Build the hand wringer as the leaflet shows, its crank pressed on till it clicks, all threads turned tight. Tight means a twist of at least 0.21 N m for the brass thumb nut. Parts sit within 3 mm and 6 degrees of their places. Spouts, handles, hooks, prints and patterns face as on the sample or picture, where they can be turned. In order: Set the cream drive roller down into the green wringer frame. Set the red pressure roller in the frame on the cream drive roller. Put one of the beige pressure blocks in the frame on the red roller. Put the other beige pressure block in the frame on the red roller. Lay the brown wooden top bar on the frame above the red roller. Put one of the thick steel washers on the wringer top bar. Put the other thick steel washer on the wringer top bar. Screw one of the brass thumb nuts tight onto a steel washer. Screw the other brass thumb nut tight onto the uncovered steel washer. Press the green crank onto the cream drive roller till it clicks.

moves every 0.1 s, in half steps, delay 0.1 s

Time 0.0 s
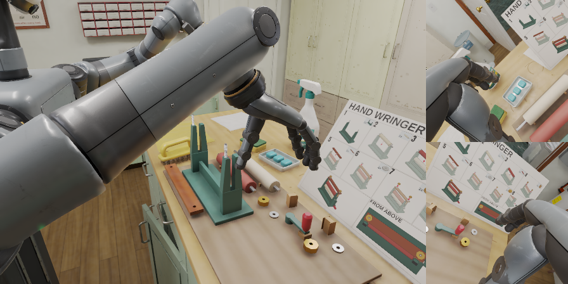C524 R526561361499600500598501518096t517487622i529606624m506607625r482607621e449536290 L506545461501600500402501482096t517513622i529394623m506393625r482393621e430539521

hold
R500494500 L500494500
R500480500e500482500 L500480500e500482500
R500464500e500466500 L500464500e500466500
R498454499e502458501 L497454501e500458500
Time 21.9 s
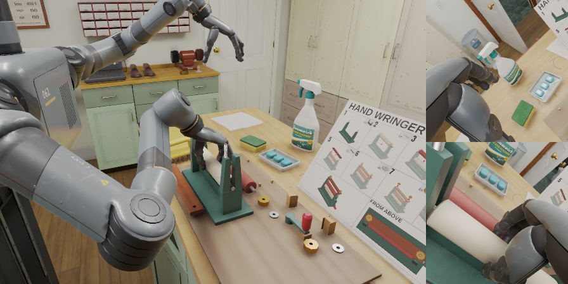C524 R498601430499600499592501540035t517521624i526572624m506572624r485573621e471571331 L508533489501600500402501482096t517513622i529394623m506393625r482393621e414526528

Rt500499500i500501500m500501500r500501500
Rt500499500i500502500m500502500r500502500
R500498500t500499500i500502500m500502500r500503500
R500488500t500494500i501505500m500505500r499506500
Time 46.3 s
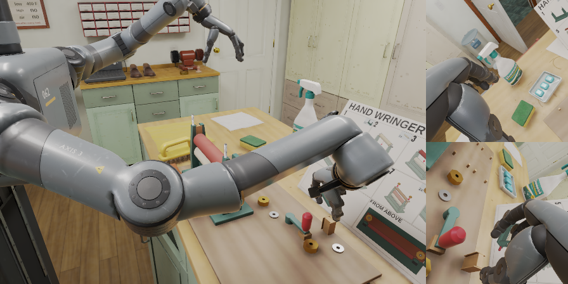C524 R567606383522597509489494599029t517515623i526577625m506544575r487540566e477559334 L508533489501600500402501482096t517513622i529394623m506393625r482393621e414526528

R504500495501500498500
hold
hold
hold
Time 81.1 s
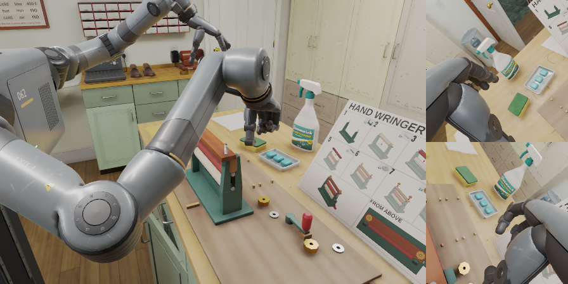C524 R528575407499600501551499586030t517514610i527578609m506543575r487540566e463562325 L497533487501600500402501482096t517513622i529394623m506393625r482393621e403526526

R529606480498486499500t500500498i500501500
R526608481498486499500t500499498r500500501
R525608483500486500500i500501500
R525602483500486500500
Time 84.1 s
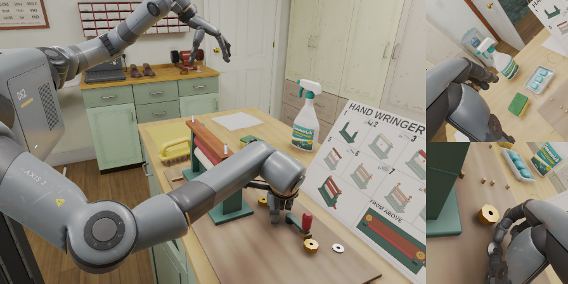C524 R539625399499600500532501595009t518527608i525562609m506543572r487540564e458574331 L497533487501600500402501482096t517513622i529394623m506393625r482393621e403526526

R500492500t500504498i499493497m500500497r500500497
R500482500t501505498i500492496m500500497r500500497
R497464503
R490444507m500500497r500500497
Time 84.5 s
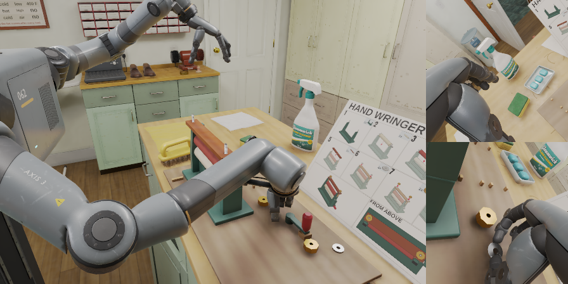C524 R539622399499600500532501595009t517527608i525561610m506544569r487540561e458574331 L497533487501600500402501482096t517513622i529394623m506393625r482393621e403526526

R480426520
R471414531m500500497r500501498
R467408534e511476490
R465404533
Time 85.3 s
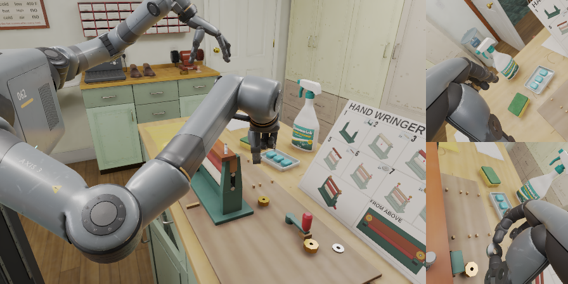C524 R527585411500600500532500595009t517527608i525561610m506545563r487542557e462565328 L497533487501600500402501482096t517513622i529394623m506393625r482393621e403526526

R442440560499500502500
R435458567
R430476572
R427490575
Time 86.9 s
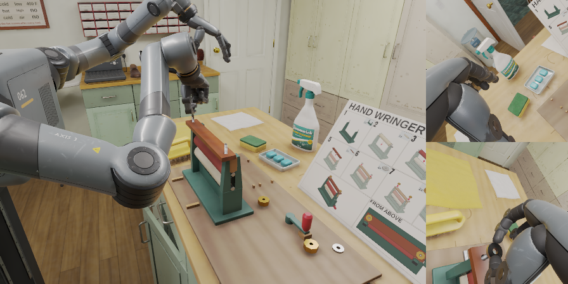C524 R485569455499600499533502595009t517527608i525561610m506545563r487542557e467561354 L497533487501600500402501482096t517513622i529394623m506393625r482393621e403526526

hold
hold
R501504498497500501500
R503508499
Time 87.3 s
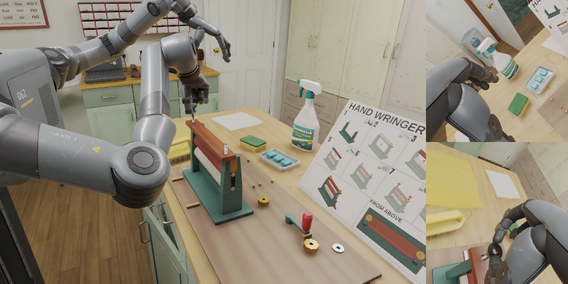C524 R485569455499600498533502595009t517527608i525561610m506545563r487542557e467561354 L497533487501600500402501482096t517513622i529394623m506393625r482393621e403526526

R502510501
R500512500499500502500
R498520499
R500526500
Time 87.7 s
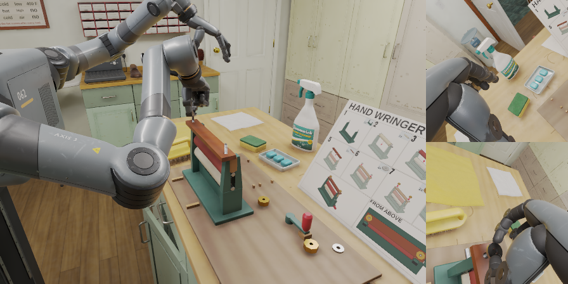C524 R485572455497600497533504594009t517527608i525561610m506545563r487542557e467562354 L497533487501600500402501482096t517513622i529394623m506393625r482393621e403526526

R500524500
R498518499
R498508499
R500502500
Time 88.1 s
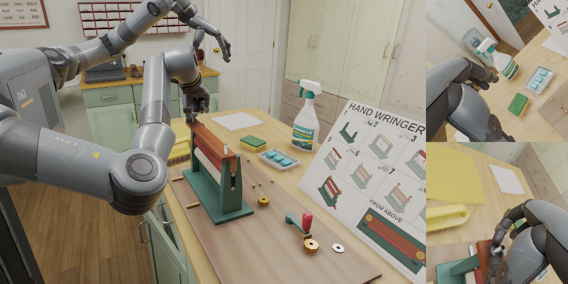C524 R485577455497600497533504594009t517527608i525561610m506545563r487542557e466564353 L497533487501600500402501482096t517513622i529394623m506393625r482393621e403526526

hold
hold
R500502500t501504498i500494497r500501500
Rt500501499i500498499
Rt500499500i500501500r500499500
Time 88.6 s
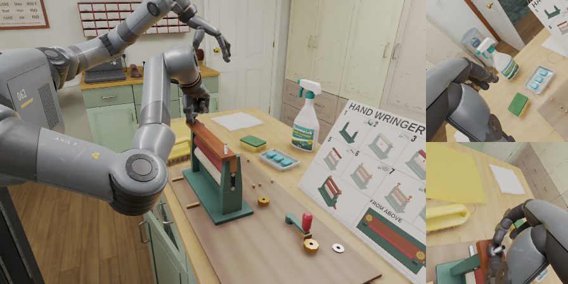C524 R485577455497600497533504594009t517527608i525561610m506545563r487542557e466564353 L497533487501600500402501482096t517513622i529394623m506393625r482393621e403526526

Rt500498500r500499500
R500500500t500497500i500502500
R500498500t500497500i500503500
R500486500t500494500i501508500m500499504r500499503
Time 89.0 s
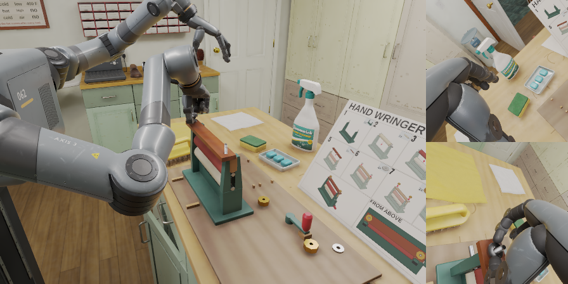C524 R485577455497600497533504594012t517525608i525562610m506545563r487542557e466564353 L497533487501600500402501482096t517513622i529394623m506393625r482393621e403526526

R501472498t500490501i501512499m500499507r500499505
R509452489t500491501i501512500m500498507r500498506
R522444475500504500500t500496500i501507500m500500506r500500506
R546464453501510498500m500501505
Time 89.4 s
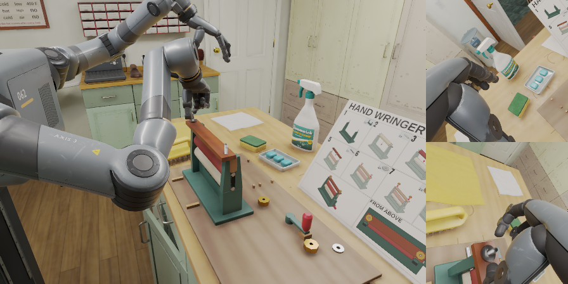C524 R486571454497600497533504594026t517516609i526574609m506543569r487540562e467562353 L497533487501600500402501482096t517513622i529394623m506393625r482393621e403526526

R566492431500512500500t500501499r500500503
R578508419500514500500
R581510418500514500500m500500501r500500501
R579508422500514500500
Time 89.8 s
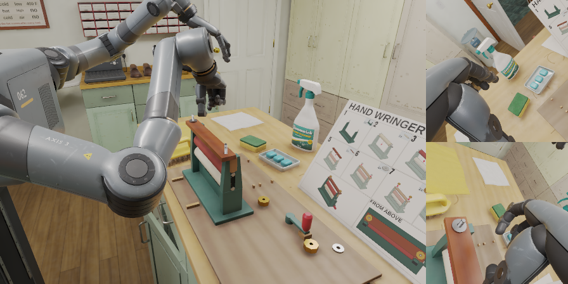C524 R499567440498600498541503591028t517515608i527577609m506544574r487540566e468561344 L497533487501600500402501482096t517513622i529394623m506393625r482393621e403526526

R577508423501514498500
R577510421501514498500
R577510421500514500500
R577512421500514500500
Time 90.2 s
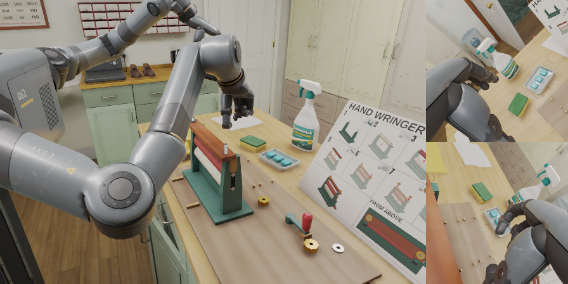C524 R516569423498600499550502587028t517515608i527577609m506544575r487540567e466561334 L497533487501600500402501482096t517513622i529394623m506393625r482393621e403526526

R577518421501514498500
R574528424501514498500
R570538426500512500500
R568552432498512499500
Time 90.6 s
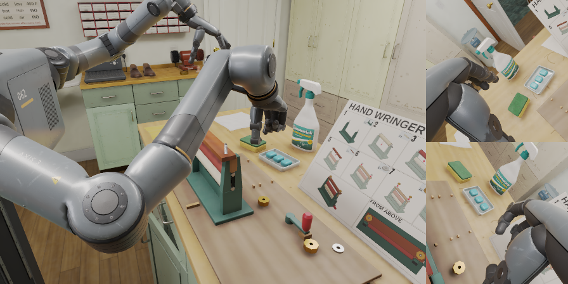C524 R532574406498600499559502581028t517516608i527577609m506544575r487540567e464561328 L497533487501600500402501482096t517513622i529394623m506393625r482393621e403526526

R564562437499512497500
R560570439501510498500
R558576440501510498500
R556576444501510498500
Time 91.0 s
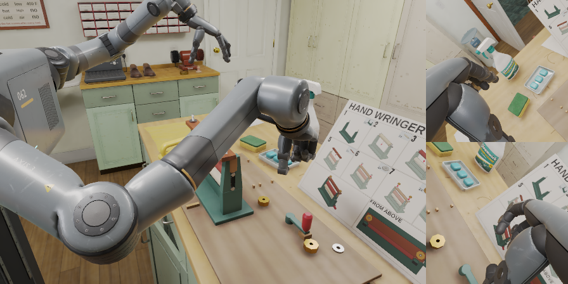C524 R546587391498600499565502576028t517516608i527577609m506544575r487540567e462563325 L497533487501600500402501482096t517513622i529394623m506393625r482393621e403526526

R556578444499510497500
R556576444499510497500
R553576445500510500500
R552570449500510500500
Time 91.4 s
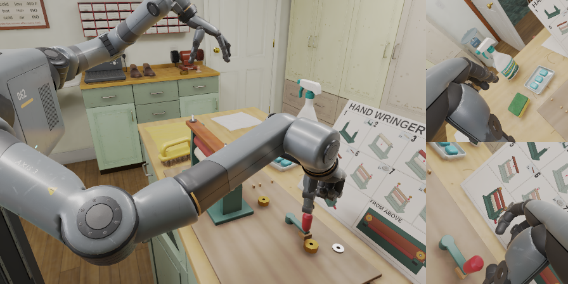C524 R558604379499600500571501571028t517516608i527577609m506544575r487540567e462565327 L497533487501600500402501482096t517513622i529394623m506393625r482393621e403526526

R546560457501508498500
R531540470499506497500
R519522482499504497500
R508510493
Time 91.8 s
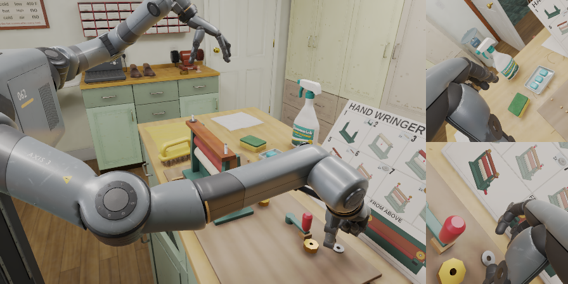C524 R568617369499600500575501566028t517516608i527577609m506544575r487540567e465563334 L497533487501600500402501482096t517513622i529394623m506393625r482393621e403526526

R503504497
hold
hold
hold
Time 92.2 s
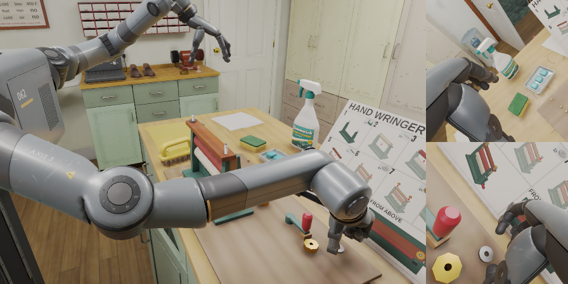C524 R569618368499600500575501566028t517516608i527577609m506544575r487540567e466563336 L497533487501600500402501482096t517513622i529394623m506393625r482393621e403526526

R500508500t500505500i499495500
R500518500
R499522502i499495500
R501522503t500503500i499495500
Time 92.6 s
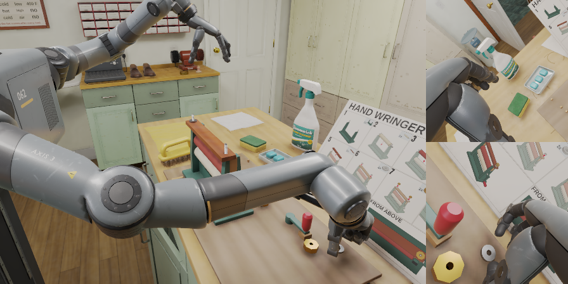C524 R569621368499600500575501566022t517520608i526573609m506544575r487540567e466563337 L497533487501600500402501482096t517513622i529394623m506393625r482393621e403526526

R500518500i499495500
R500514500t500502500i499494500
R500508500500502500500t500503500i499494500
Rt500503500i499494500
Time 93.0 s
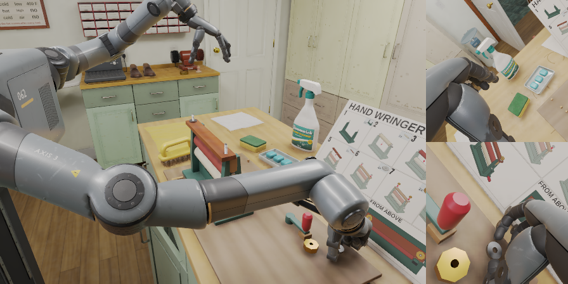C524 R569625368499600500575501566016t517522608i526566609m506544575r487540567e466563339 L497533487501600500402501482096t517513622i529394623m506393625r482393621e403526526

Rt500504500i499494500
R498500499t500504499i500494499
Rt500504499i500494499
Rt500500499i500498499
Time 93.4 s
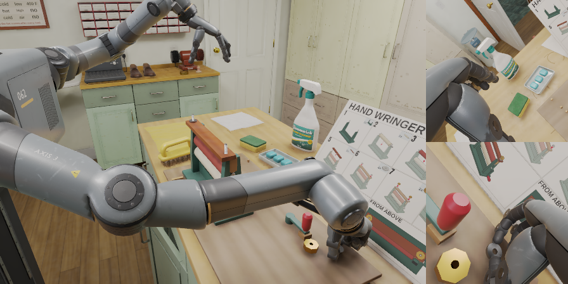C524 R569625368499600500576501565010t517526608i525560610m506544575r487540567e466564339 L497533487501600500402501482096t517513622i529394623m506393625r482393621e403526526

Rt501503498i500496497m500500498r500500498
Rt501505498i500494496m500500497r500500497
Rt501506498m500500497r500500497
Ri499493496m500500497r500500497
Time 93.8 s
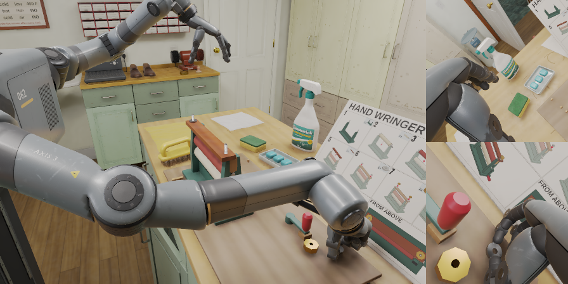C524 R569625368499600500576501565009t518527608i525561610m506544572r487540564e466564338 L497533487501600500402501482096t517513622i529394623m506393625r482393621e403526526

R500500500m500500497r500500497
R500494500m500500497r500500497
R499482502
R495462502m500500497r500500497
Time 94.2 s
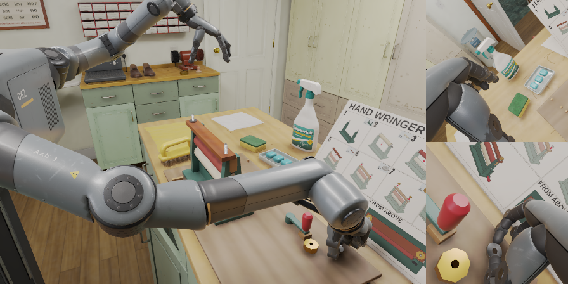C524 R569624368499600500576501565009t518527608i525561610m506544569r487540561e466564338 L497533487501600500402501482096t517513622i529394623m506393625r482393621e403526526

R487444505
R472426514e486500448
R458414520m500500497r500501498
R450410523
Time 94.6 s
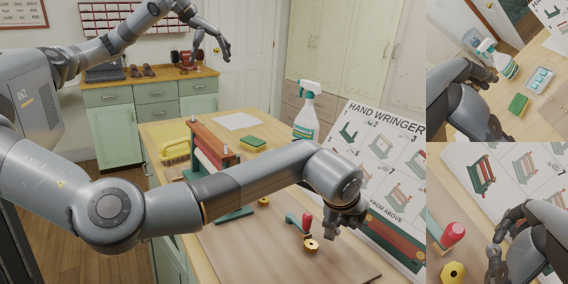C524 R565610370500600500576501565009t518527608i525561610m506544566r487540558e464564330 L497533487501600500402500482096t517513622i529394623m506393625r482393621e403526526

R450410523
R451408526m500501499r500502499
R449408525
R444412527
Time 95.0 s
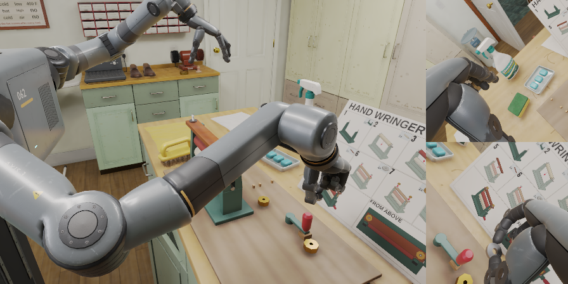C524 R554591376500600500576500565009t518527608i525561610m506545564r486543556e460563321 L497533487501600500402500482096t517513622i529394623m506393625r482393621e403526526

R439420529
R429430536
R420444541
R414458545
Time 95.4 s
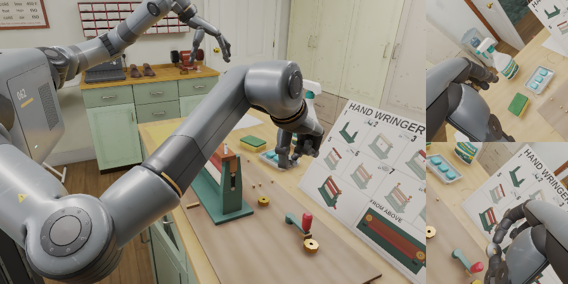C524 R540574383500600499576500565009t518527608i525561610m506545563r486543556e459561316 L497533487501600500402501482096t517513622i529394623m506393625r482393621e403526526

R410472545
R407480546e493504490
R406482548
R415488543500498504500
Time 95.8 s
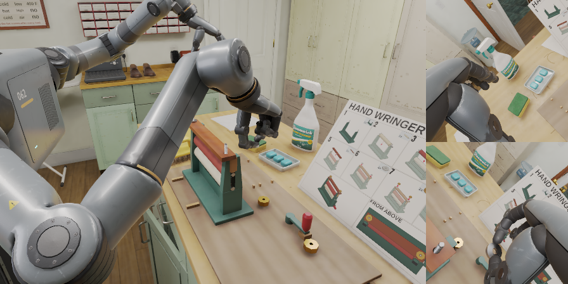C524 R520568393500600499576500565009t518527608i525561610m506545563r486543556e457563313 L497533487501600500402501482096t517513622i529394623m506393625r482393621e403526526

R429492536
R457504522
R485514509
R497514501500500500500
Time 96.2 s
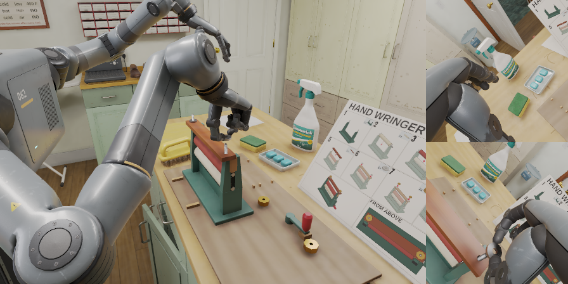C524 R508568399499600499575502566009t518527608i525561610m506545563r486543556e456564314 L497533487501600500402501482096t517513622i529394623m506393625r482393621e403526526

R500506500
hold
hold
R499504502497500501500
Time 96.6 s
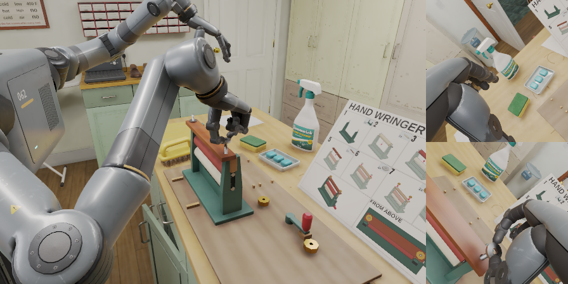C524 R508569399499600499576501566009t518527608i525561610m506545563r486543556e456565314 L497533487501600500402501482096t517513622i529394623m506393625r482393621e403526526

R500506500
R500508500497500501500
R500510500
R500512500
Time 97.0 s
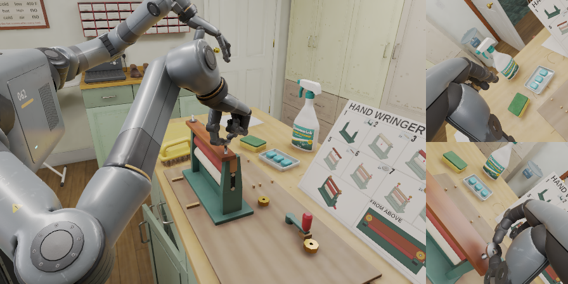C524 R508571399498600497576503565009t518527609i525561610m506545563r486543556e456565314 L497533487501600500402501482096t517513622i529394623m506393625r482393621e403526526

R500516500
R500520500
R500522500
R500518500
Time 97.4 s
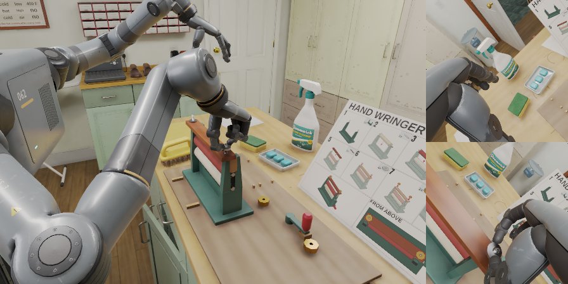C524 R508574399498600497576503565009t518527609i525561610m506545563r486543556e455566313 L497533487501600500402501482096t517513622i529394623m506393625r482393621e403526526

R498512499
R498506499
R500504500
hold
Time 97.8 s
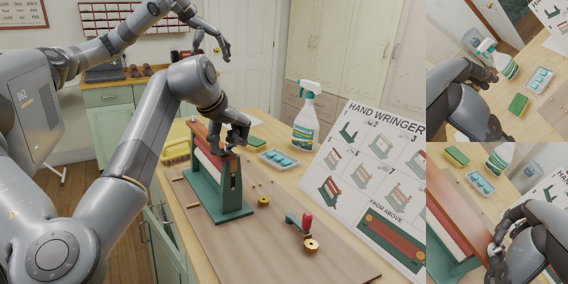C524 R508577399498600497576503565009t518527608i525561610m506545563r486543556e454568313 L497533487501600500402501482096t517513622i529394623m506393625r482393621e403526526

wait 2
Rt500502498i500496498
R500502500t500500501i500499500
Rt500499500i500501500
Rt500498500i500502500
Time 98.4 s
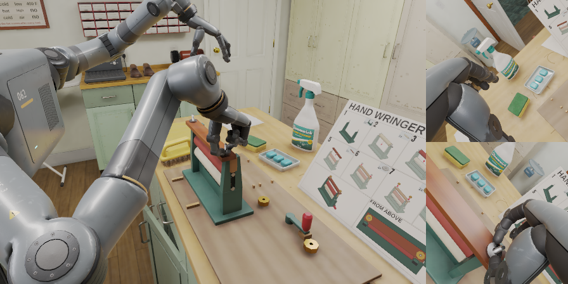C524 R508577399498600497576503565009t518527609i525561610m506545563r486543556e454568313 L497533487501600500402501482096t517513622i529394623m506393625r482393621e403526526

R500500500t500497500i500503500
Rt500497500i500503500
R500488500t500494500i501509500m500499505r500498504
R498478499t500497499m500498507r500499505
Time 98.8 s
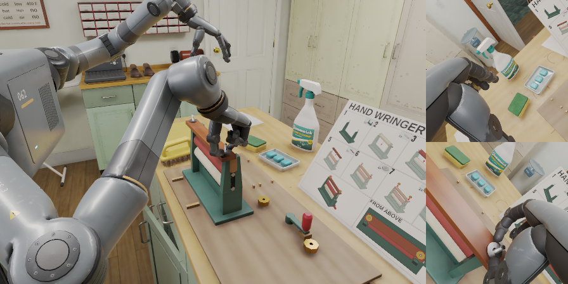C524 R508576399498600497575503566016t517522608i526566610m506544565r486543557e454567313 L497533487501600500402501482096t517513622i529394623m506393625r482393621e403526526

R498462499t500499499m500499507r500499505
R500452500i500501499m500500506r500499506
R500456500m500501504
R500472500m500501503r500499504
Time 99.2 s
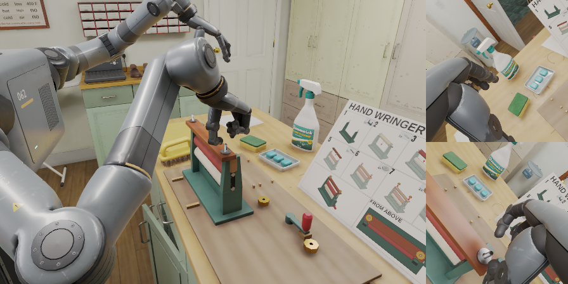C524 R508568399498600497576503565019t518521608i526571609m506543573r487541564e456565314 L497533487501600500402501482096t517513622i529394623m506393625r482393621e403526526

R500486500
Rm500500501
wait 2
Rt500500501i500501502m500500501
Rt499495508i501508510m500501512
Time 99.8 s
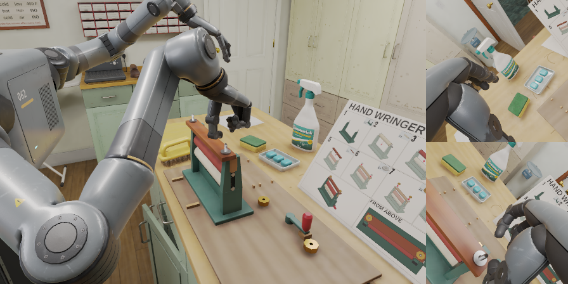C524 R508566399498600497576503565020t518521608i526571609m506544575r487540566e458563315 L497533487501600500402501482096t517513622i529394623m506393625r482393621e403526526

Rt499483514i502521515m500510531
Rt500472513i502528512m500538545
Rt500474506i502522504m500559535
Rm500545516
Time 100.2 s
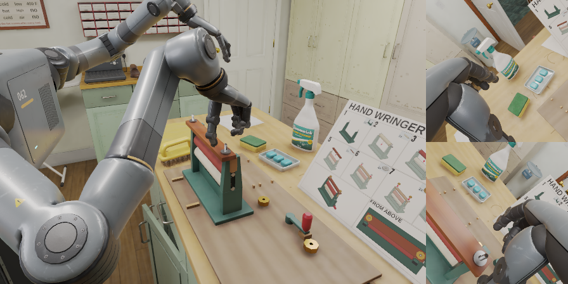C524 R508566399498600497575503565079t517495623i529602625m506579623r487540566e457563315 L497533487501600500402501482096t517513622i529394623m506393625r482393621e403526526

Rt500493499i500505498m500527501
Rt500496499m500511499
hold
hold
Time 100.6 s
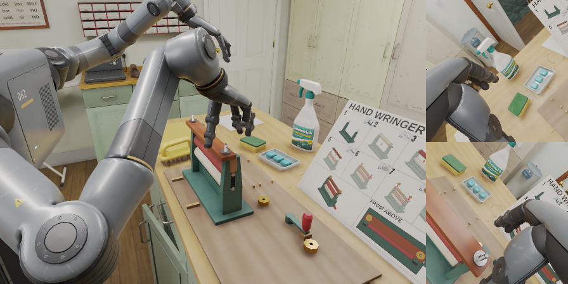C524 R508566399498600497575503565096t516487622i529602625m506607624r487540566e457563315 L497533487501600500402501482096t517513622i529394623m506393625r482393621e403526526

hold
R505500502500492500500t500509502i500499500m500497500
R513504506500484500500t500514502i499494500m500492500
R522508510502470501500t500517501i499490499m500487500
R531514514502456501500t500513500i499492499m500488500
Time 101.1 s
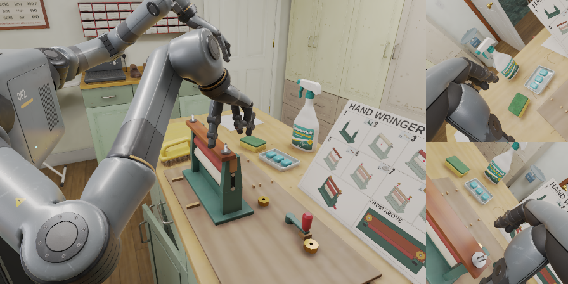C524 R509566400498600497572503570090t517495623i528599626m506603624r487540566e458563315 L497533487501600500402501482096t517513622i529394623m506393625r482393621e403526526

R540518518502448501500t500510500i499492499m500488500
R543522522503444499500t500506500m500488500
R544536520501440498500i499495500m500495500
R544552520501440498500t500502500i500499500
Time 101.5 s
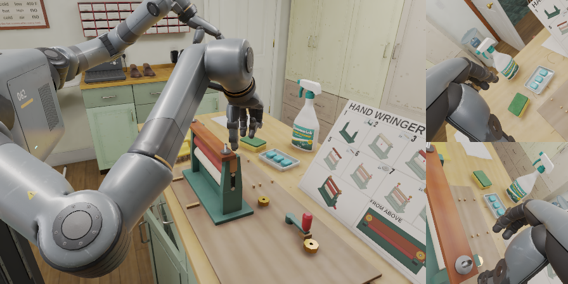C524 R517570404498600498541502591061t517509624i527588624m506587624r487540566e461562320 L497533487501600500402501482096t517513622i529394623m506393625r482393621e403526526

R542574519503444499500t500507500i500497500m500499500
R538594517503450499500t500501500m500498500
R533604515501456498500t500504500i500496500m500497500
R527606512501460498500t500497500i500498500
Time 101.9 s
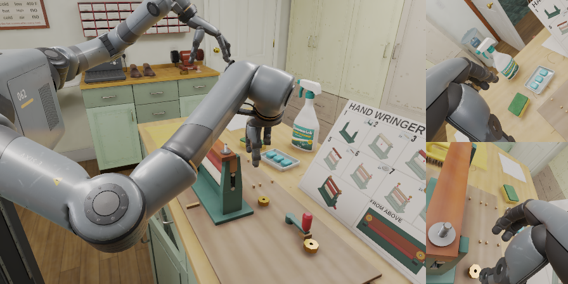C524 R526586408498600500500500600054t517514624i527584624m506584624r487540566e465562330 L497533487501600500402501482096t517513622i529394623m506393625r482393621e403526526

R526600510501466498500m500499500
R523588508501470498500
R515562505499480497500
R509536504499488497500
